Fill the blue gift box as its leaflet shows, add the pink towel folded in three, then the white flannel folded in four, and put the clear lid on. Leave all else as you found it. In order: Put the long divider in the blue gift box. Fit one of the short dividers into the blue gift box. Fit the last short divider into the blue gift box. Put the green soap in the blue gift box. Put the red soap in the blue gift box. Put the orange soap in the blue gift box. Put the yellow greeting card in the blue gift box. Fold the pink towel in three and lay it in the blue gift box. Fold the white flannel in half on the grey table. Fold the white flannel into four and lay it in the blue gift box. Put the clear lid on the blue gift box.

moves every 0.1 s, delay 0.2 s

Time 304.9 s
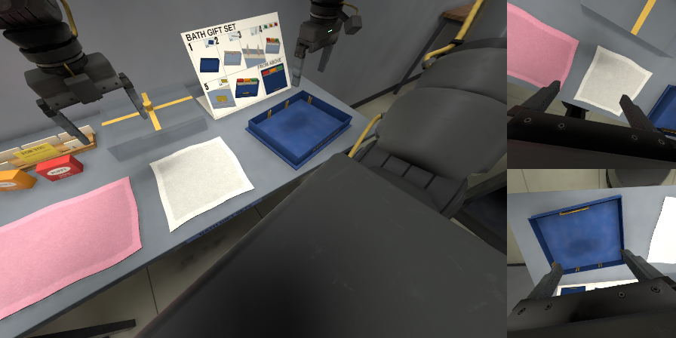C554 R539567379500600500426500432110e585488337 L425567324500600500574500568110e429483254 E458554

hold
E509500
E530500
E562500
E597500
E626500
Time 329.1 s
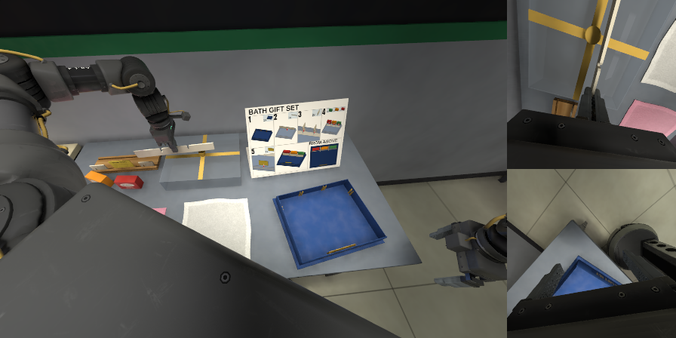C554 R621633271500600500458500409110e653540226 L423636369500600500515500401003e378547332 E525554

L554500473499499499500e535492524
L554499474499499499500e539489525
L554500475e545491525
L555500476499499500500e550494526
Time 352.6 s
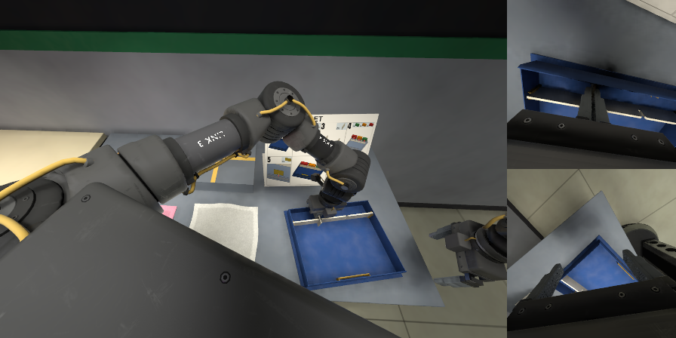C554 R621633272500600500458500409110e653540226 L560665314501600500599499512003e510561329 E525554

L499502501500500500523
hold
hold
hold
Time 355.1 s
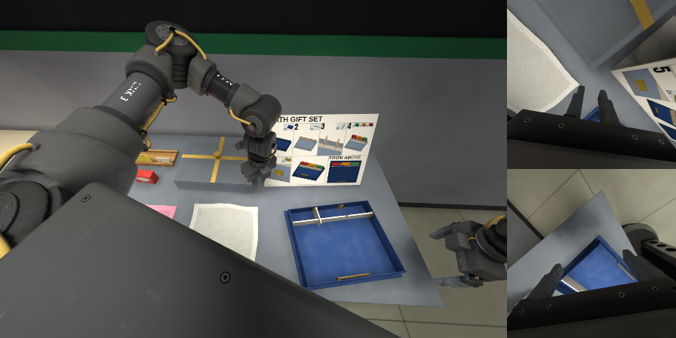C554 R621633272500600500458500409110e653540226 L501643337501600500581499559026e454545357 E525554

L446500522500487501500
L447501521499486500500
L446500522500486500500
L446500522500487500500
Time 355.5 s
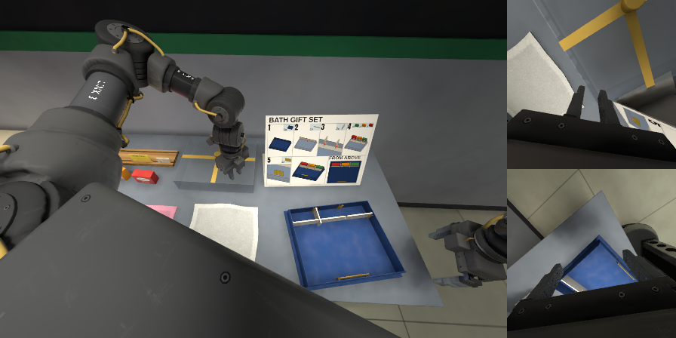C554 R621634272500600500458500409110e653541226 L479644346500600500569500573026e430544357 E525554

L446500522500487500500
L446500522500487500500
L446500522500486501500e455499478
L446500521500486501500e459500477
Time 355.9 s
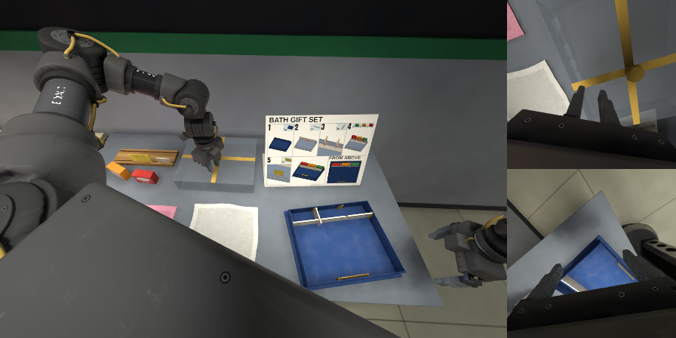C554 R621633272500600500458500409110e653541226 L457644355501600500554500584026e406545350 E525554

L446500521500487501500e463501477
L446500522500487500500e465506476
L446500522500487500500e469508477
L445501522500486500500e473509478
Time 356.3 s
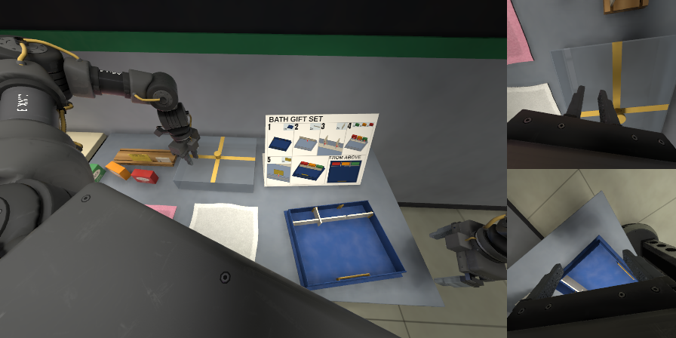C554 R621633272500600500458500409110e653540226 L435643363501600500537500593026e389545341 E525554

L447500522500486501500
L446501522500485501500
L448502522501485501500
L454513518501488500500
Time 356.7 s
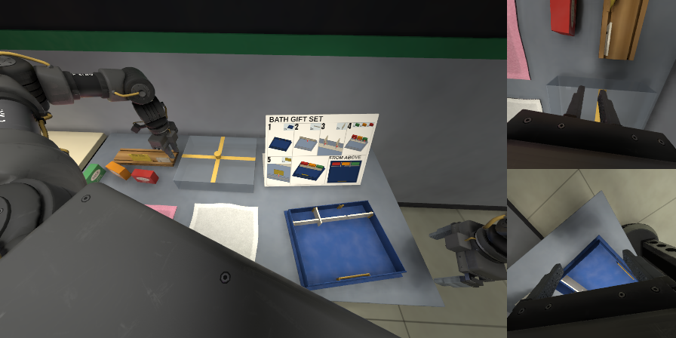C554 R621633272500600500458500409110e654540226 L414643372501600499518501598026e378548332 E525554

L464523515501492500500
L479524509
L491519504500499501500
L500511501
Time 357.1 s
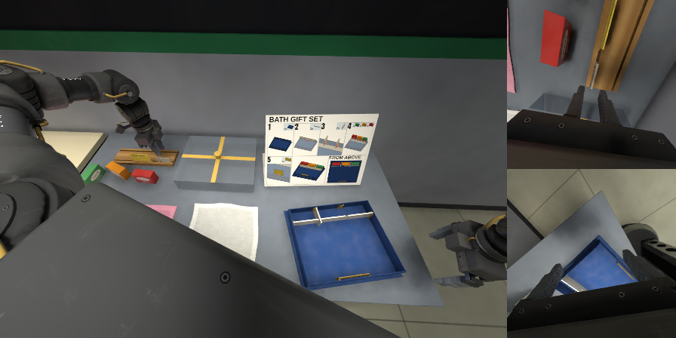C554 R621633272500600500458500409110e654540226 L396650379501600500503500600026e375550329 E525554

L501506500
hold
L500501499
hold
